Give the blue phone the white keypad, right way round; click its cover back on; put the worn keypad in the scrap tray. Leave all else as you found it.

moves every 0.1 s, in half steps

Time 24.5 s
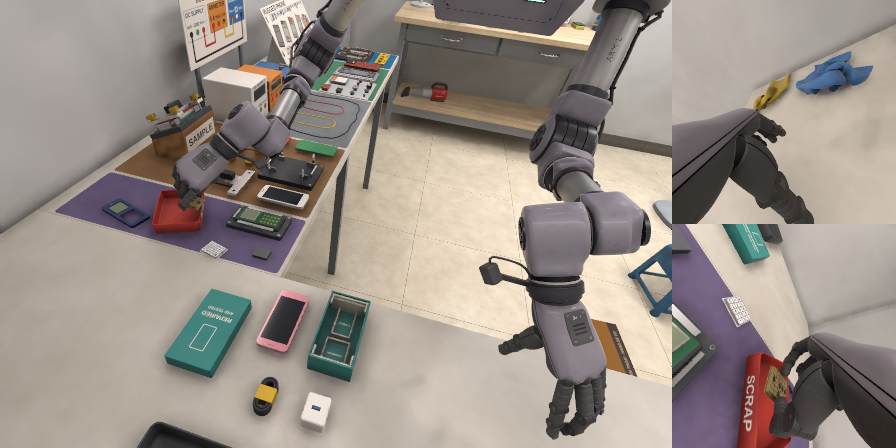C541 R423629419448585511463489408017t515524609i523566610m505545562r488543556l472540551e490571508 L578617314499600499470501595096t515512623i526395624m505394625r484394622l460398603e613573410

R431504508
R455510505500500500500
R476512501t502509497i499491496
Rt502505498i500494497
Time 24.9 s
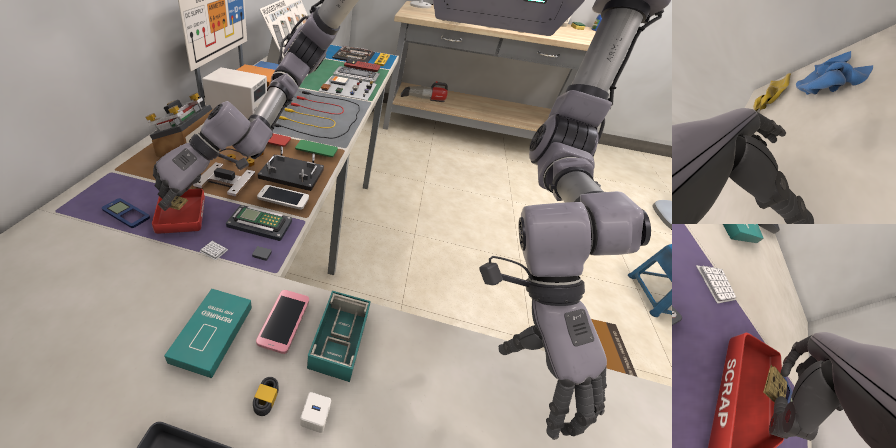C541 R415631420448585511463489408017t515524609i523566610m505545562r488543556l472540551e484568506 L579617314499600499470501595096t515512623i526395624m505394625r484394622l460398603e613573410

R498504500500500500500
R500500500
hold
R502502500
R502512500
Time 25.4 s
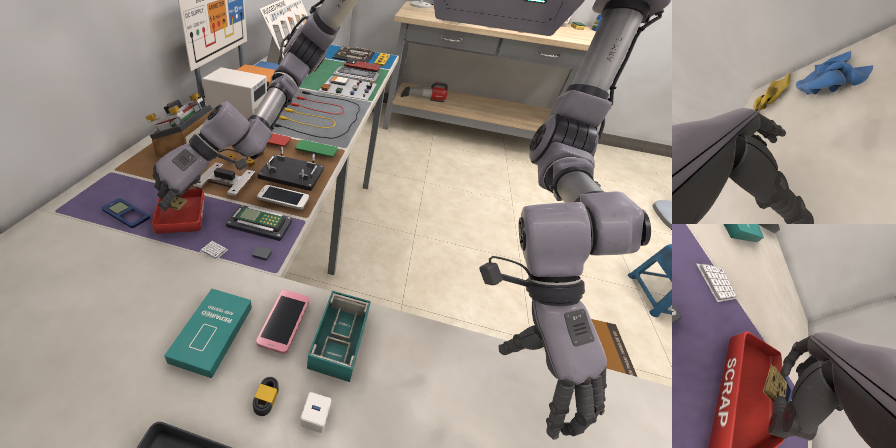C541 R415631420448585511463489408017t516524609i523566610m505545562r488543556l472540551e484568505 L578617314499600499470501595096t515512623i526395624m505394625r484394622l460398603e613573410

R500522500
R500530500
R502532500
R502526500
